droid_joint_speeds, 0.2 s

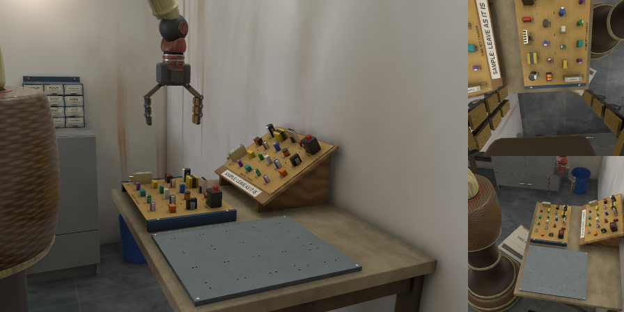R joints -8 21 38 87 0 34 117, 590 77 199, 0 0 -100, -95 32 0, 131. Torso joints 413. Camera -152 -984 412, 67 71 -23, 73 -68 4

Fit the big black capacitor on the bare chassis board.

done
